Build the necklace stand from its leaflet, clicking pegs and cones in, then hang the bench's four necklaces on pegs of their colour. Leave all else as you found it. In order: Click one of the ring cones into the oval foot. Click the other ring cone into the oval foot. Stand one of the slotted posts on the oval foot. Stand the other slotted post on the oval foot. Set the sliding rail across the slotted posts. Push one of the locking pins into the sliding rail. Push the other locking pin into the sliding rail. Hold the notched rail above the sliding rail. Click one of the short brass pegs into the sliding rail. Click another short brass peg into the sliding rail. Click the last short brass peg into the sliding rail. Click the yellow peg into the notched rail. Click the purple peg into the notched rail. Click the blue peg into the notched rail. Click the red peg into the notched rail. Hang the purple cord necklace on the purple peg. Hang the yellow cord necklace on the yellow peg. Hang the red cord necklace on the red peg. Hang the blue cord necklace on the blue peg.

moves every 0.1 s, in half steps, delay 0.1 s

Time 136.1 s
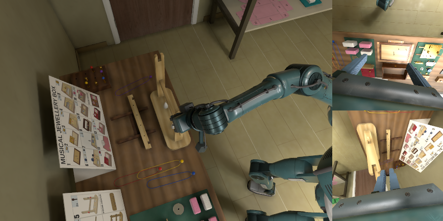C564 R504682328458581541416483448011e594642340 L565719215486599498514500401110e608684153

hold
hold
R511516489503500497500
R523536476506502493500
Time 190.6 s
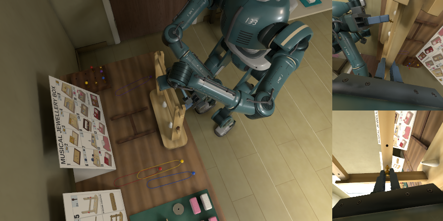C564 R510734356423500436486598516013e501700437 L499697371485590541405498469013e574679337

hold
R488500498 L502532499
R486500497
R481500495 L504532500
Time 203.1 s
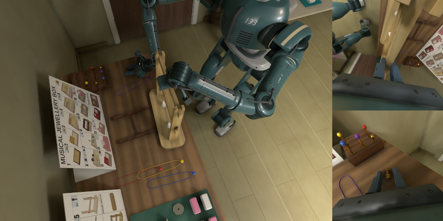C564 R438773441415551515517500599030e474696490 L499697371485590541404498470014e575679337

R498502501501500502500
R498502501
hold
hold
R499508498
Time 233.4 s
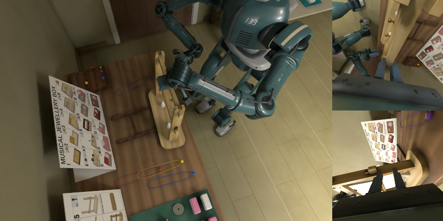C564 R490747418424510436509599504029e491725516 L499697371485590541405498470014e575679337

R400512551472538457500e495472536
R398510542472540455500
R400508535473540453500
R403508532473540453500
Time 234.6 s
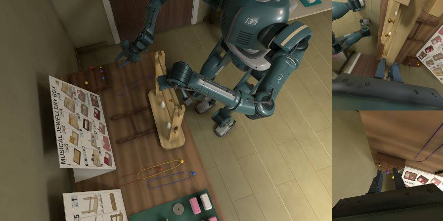C564 R428753438429568483552535422029e485713520 L499697371485590541405498470014e575679337

R412510507475534458500
R429508505480530465500
R448506504485522474500
R473504502493512488500
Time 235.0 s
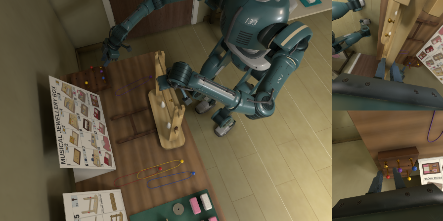C564 R409754440448584485536505407029e481711510 L499697371485590541405498470014e575679337

R491504499
R499504498500500500500
hold
hold
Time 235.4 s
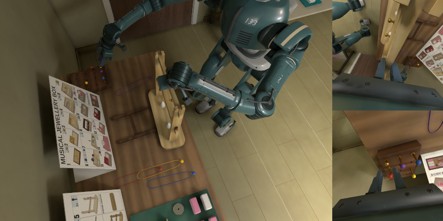C564 R406755440453587484531500405029e480711507 L499697371485590541405498470014e574679337

R495520498
R490536497
R490540496
R487536494
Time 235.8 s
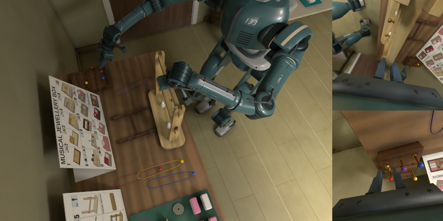C564 R405758440453587484531500405029e480712505 L499697371485590541405498470014e574679337

R487532494
R487528494
R490516496
hold
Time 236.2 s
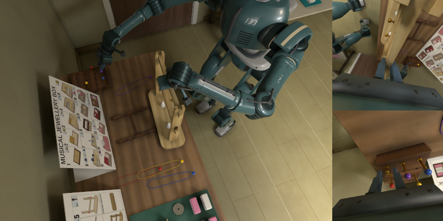C564 R402765439453587484532500405029e481714501 L499697371485590541405498470014e574679337

hold
R500502500501500502471
hold
hold
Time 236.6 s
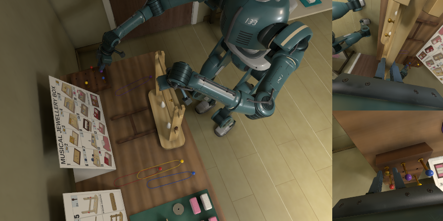C564 R402765439452586484532500405024e481714501 L499697371485590541405498470014e574679337

hold
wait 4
R497502499
hold
hold
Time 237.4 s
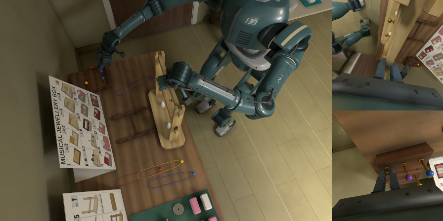C564 R402765439452586484532500405012e481714502 L499697371485590541405498470014e574679337

hold
R499482498
R504464499503498501500
R523462499508490510500e501486536
R548472501513482521500e508492557
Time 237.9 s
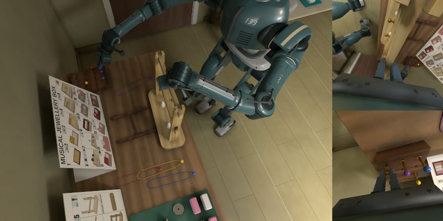C564 R402761439452586485532501405012e480713503 L499697371485590541405498470014e574679337

R572484502519474531500
R591492501524466538500
R597494496527464541500
R599492489527464541500
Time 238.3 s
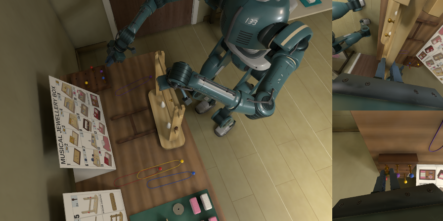C564 R417756440436576484547522414012e483712517 L499697371485590541405498470014e575679337

R596490481525464542500
R596490477525466542500
R597490472524466540500
R597490468524466540500
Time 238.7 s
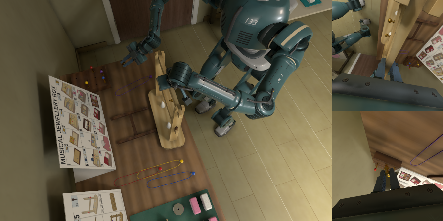C564 R439754437420556478555553436012e487714524 L499697371485590541405498470014e575679337

R597490464524466540500e507522484
R597488462524468538500
R596486460524468538500
R597490457524468538500
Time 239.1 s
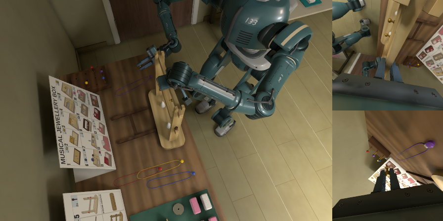C564 R464750429414534463547580464012e490721520 L499697371485590541405498470014e575679337

R596490455523468536500
R596488455521470537500e505530459
R597488453521470537500e505528453
R596486449522470534500e508528450
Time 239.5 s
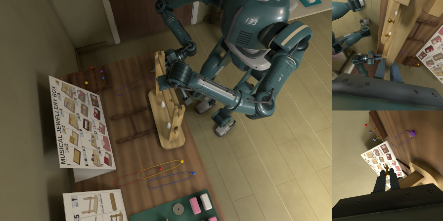C564 R483748421416519449530594485012e491727514 L499697371485590541405498470014e575679337

R592484444521470532500e508526443
R584480435519472531500e507522435
R562472422517478526500e503514426
R537464410512482519500e501502420
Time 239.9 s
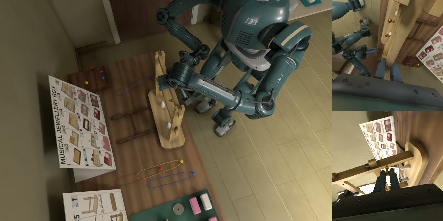C564 R504744409426507433506600504012e493733501 L499697371485590541405498470014e575679337

R513462409507488512500e496494424
R495466416505492507500
R475478443503496503500
R466490468
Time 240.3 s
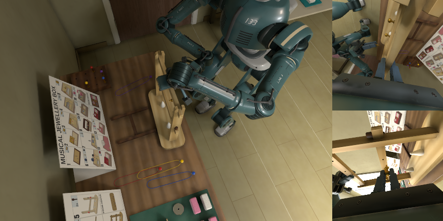C564 R508736390432504427494599510012e493732485 L499697371485590541405498470014e574679337

R473498487
hold
hold
hold
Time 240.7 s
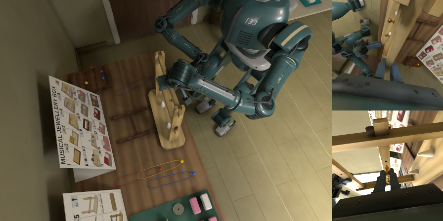C564 R503734386432504427494599511012e491730484 L499697371485590541405498470014e574679337

R490502496503502501500
R482502492
R482502492
R483502494
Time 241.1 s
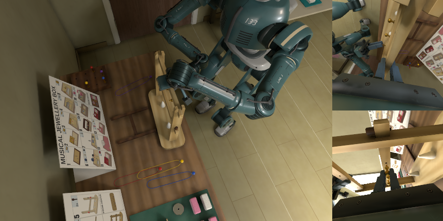C564 R501734385432504427493599512012e490729484 L499697371485590541405498470014e575679337

R483500496
R485500495
R490502496
hold
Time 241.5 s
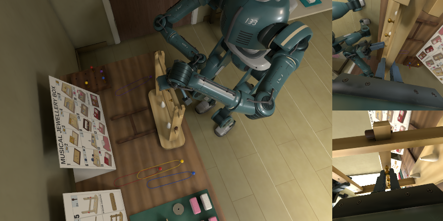C564 R499734385432504427494599512012e490729485 L499697371485590541405498470014e574679337

hold
R488500498 L504532499
R487500499
R481500497 L506532500
R478498494
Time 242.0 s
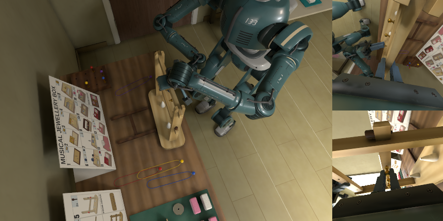C564 R499734385433505426494599512012e489728485 L499697371485590541405497470014e575679337

R472498494501504502500 L509532501
R468496495e490486502
R470498499e490486502
R471500498
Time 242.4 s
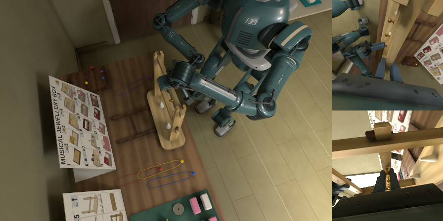C564 R497734385433505426493599512012e488727486 L499697371482590540406496467013e576679336

R475502497
R476504494 L510534503
hold
R479502495
